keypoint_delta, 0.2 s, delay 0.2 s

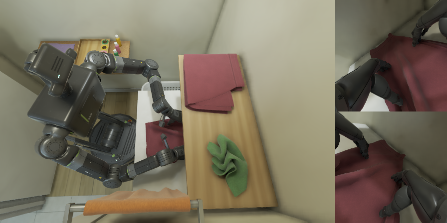R 103 963 152, -1 99 13, 97 -2 25, 96, tips 15 -10 124, 21 103 125, 4 103 126, -13 104 122, -27 99 105. L 86 963 312, 1 99 -12, -100 3 10, 96, tips 15 9 124, 21 -103 125, 4 -103 126, -13 -104 122, -28 -102 103. Base. Camera 987, 2 92 39, 100 -3 0

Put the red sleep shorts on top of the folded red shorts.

R500509501504500502495500500t501500501i500500500m500500500r500500500l499503498 L500508499t500499501i500500500m500500500r500500500l500501500 B500500500
